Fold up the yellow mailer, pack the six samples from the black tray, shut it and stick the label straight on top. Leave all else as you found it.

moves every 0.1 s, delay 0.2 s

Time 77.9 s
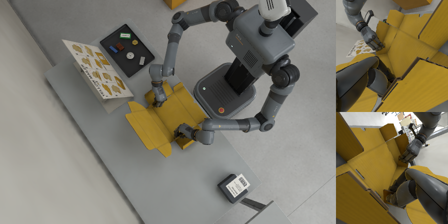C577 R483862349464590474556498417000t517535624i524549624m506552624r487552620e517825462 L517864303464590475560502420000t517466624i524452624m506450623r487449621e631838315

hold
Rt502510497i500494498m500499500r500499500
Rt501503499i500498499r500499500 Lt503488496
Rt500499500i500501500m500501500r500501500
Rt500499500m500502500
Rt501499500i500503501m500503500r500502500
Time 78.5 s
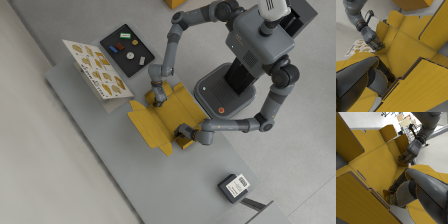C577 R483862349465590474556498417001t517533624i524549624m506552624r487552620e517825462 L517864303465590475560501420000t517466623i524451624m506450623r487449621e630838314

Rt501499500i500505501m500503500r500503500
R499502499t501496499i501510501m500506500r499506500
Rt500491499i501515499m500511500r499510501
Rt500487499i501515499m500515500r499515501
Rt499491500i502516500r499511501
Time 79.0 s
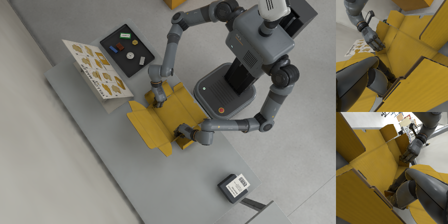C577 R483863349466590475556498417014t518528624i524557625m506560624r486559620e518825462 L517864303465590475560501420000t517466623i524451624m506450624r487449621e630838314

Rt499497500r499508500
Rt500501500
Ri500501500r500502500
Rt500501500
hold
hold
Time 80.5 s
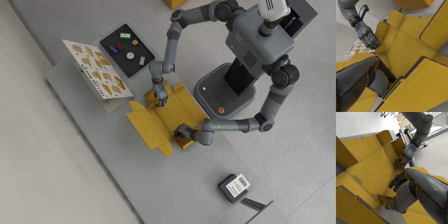C577 R486850351465590475556498417034t517521623i526572625m506572624r485572621e516821465 L517864303465590475560501420000t517466623i524451624m506450624r487449621e630837314

R529488520498501502500
R532496522498501502500
R534505522499500502500
R536512522499499502500
R535516522499499502500
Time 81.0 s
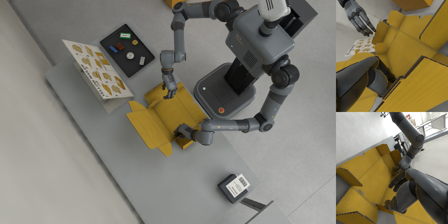C577 R501842362461588472555498416034t517521623i526572625m506572624r485572621e522821480 L517864303465590475560501420000t517466623i524451624m506450624r487449621e630837314

R532516520 Lt502488497i500503499m500503499
R519510512
R506504503500500500500
hold
hold
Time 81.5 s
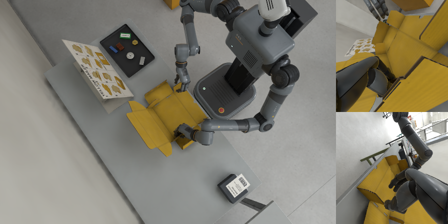C577 R515848371459586471555498416034t517521623i526572625m506572624r485572621e530823491 L517864303465590475560501420000t517465623i524451625m506450624r487448621e630837314

R499501499
hold
R499501499
R498502498
hold
hold
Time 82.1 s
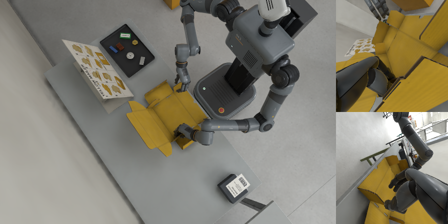C577 R515849371459586471555498416034t517521623i526572625m506572624r485572621e530823490 L517864303465590475560501420000t517465623i524451625m506450624r487448621e630837314

hold
R499507500t500504500i500495500m500497500r500497500
R498514500t500505500i499494500m500496500r500495500e507506500
R498517499i499494500m500496500
R498517500t500504500i499494500m500496500r500495500
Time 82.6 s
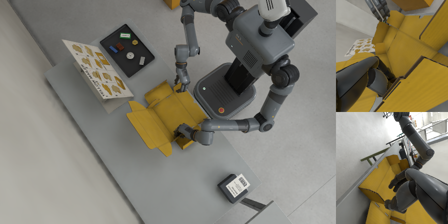C577 R515852371459587471555498417028t517524623i525568625m506569624r485570621e531824490 L517864303465590475560501420000t517465623i524451625m506450624r487448621e630837314

R499518500t500499500i499494500m500496500r500496500
R499516499i499494499m500496500r500495500
R499510500i499494499m500495500r500495500
R499503500i500495500m500495500r500495500
Ri500496500m500495500r500495500
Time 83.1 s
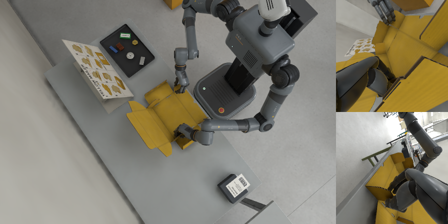C577 R514859371459586471555498416020t516525623i525559624m506563624r486562621e534826491 L517864303465590475560501420000t517465623i524451625m506450624r487448621e630837314

Ri500496500m500495500r500495500
Ri500495500m500495500r500495500
Rm500495500r500495500
Rm500495500r500495500
Rt501507499i500497499m500499499
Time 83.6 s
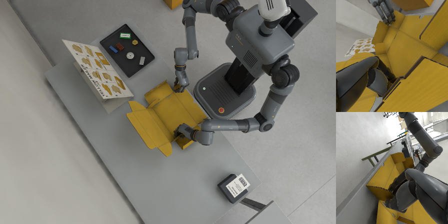C577 R514859371459586471555498417013t516524623i524552625m506555625r487555621e534826491 L517864303465590475560501420000t517465623i524451625m506450624r487448621e630837314

Rt502519496i499491497m500497498
Rt500506500i500500501m500499500
Rt500498501i500502501m500501501
Rt501510497i499492496m500498499r500496500
R499501499501500499500t503528489i499484492m500492496r500501500
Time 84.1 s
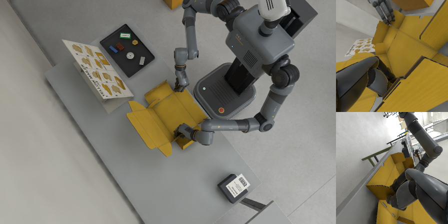C577 R514859371459586471555498417003t517532623i524551625m506552624r487551621e534826491 L517864303465590475560501420000t517465623i524451625m506450624r487448621e630837314

R495501496505500494500t505535483i498479489m500489494r500497500
R491500493508500489500m500491496r501494497
R488499492510501486500t505532485i498478489 Lt503488496
R488499493510501485500r501493497
R488499493510500485500t505532484r500495498
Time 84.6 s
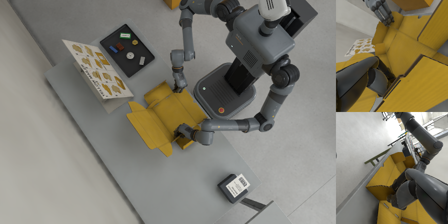C577 R512859369471594480555499416000t516536622i524548624m506550623r487549621e527824484 L517864303465590475560501420000t517465623i524450625m506450624r487449621e630837314

R487500492511500484500m500491495
R487501491512501484500
R488501491512501484500
R489502492511501484500
R490503493510500485500
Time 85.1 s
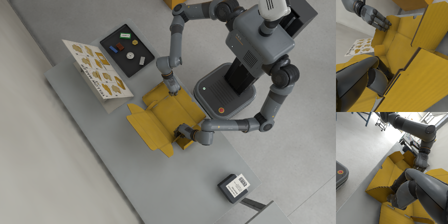C577 R507858366499600500555500416000t516536622i524548624m506551623r488546620e517821470 L517864302465590475561501420000t517464623i524450625m506450624r487449621e630837315

R490503493510500486500t507532484m500488494r500500501 Li500506498
R490505493510501485500
R489506493510501485500t507531485r500498499
R490507494510501486500
R494507496507500491500
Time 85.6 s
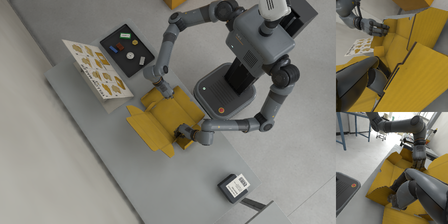C577 R503858363526595517555500416000t515536622i524548624m506551624r488544620e512819454 L517864302465590475561501420000t517464623i524449625m506450624r487450621e630837315

hold
hold
R499506501
R498507501
R494507500501496499500
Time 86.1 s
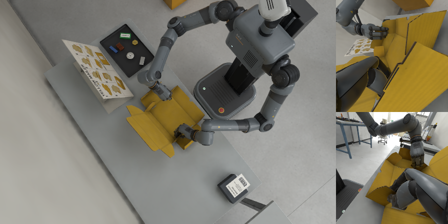C577 R502859362532592523555501417000t515536622i524548624m506551624r488543618e511818449 L517864302465590475561501420000t517464623i524449625m506450624r487450621e630837315

R490508499501492499500
R488510497500493499500
R488512495500497500500
R488514494
R488515494
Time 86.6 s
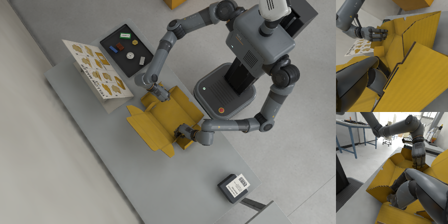C577 R498859361532591525562500422000t517536622i524548624m506551624r488543619e511816442 L518864302465590475561501420000t517464623i524449625m506450624r487450621e630837315

R488516494
R489517494t505530486i498477488m500488493r500497498
R490517494
R491517495
R491518495
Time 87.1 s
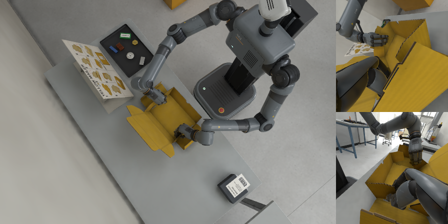C577 R494864357532591526562500422000t519536622i524549624m506551624r488545619e511814433 L517864302465590475561501420000t517464623i524449625m506450624r487450621e630837315

R493517495
R495513497
Lt501489496
hold
hold
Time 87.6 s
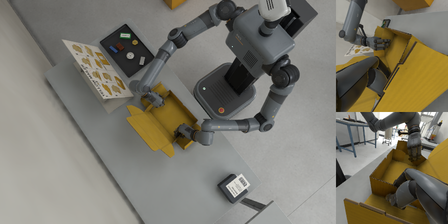C577 R491869355532591526562501422000t519536622i524548624m506550624r488543618e512813428 L517864302465590475561501420000t517464623i524449625m506450624r487450621e630837315

Rt502531485i498478488 L503506501497496503500t502484494i499509496m500505497r500502499
L506508502494493507500t502483494i499510496
L508510503493494509500
L508510503493496509500i499509497
L506511503493498508500e519512518
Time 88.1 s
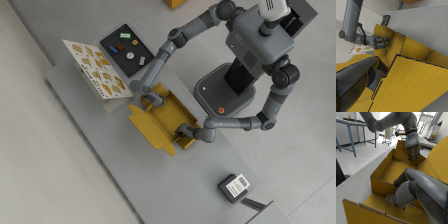C577 R491869355532591526562501422000t519536622i524548624m506550624r488542618e512813428 L519866303459585466566502425000t516464623i524450625m506449624r487449621e637841318

Rm500488492r500500501 L505513504492499508500
L505514504492500508500t504482493i499507497
L505514503493500507500
L503511501496500504500
hold
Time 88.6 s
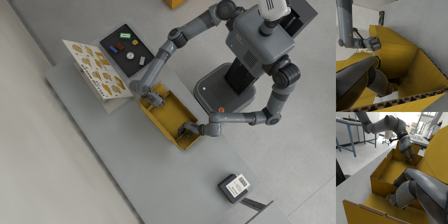C577 R491869355532591526562501422000t519536622i524548624m506550624r488542618e512813428 L521869304447571454567502426000t516465623i524452624m506450624r487449621e646846326

hold
Rt501531485
Rt500523491i499483492m500491495 L501506499501499500500
Rt500508498i500494498m500497499 L504508498499499502500
Rt500499500i500501500m500501500 L507510498496499504500
Ri500502500r500502500 L506510498497499503500t505481494i500505498
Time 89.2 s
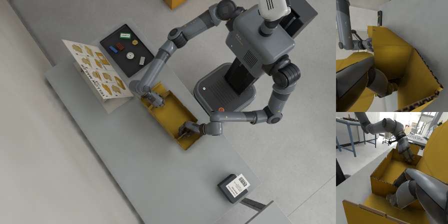C577 R491869355531591526562501422000t518535622i524549624m506550624r488542618e512813428 L521870304445569453567503426000t516465623i524452624m506450623r487449621e648846328

R500501501t500499499i500503500m500502499r500503500 Lt503482494i499508496m500504498r500503499
R502488503t500499500i500503500m500503500r500504500
R504474504t500495500i501509500m500508500r499510502
R503467504498501501500t500489501i502521499m500514501r498523503
R499467503495502501500t499485501i502524498m500517501r498524502
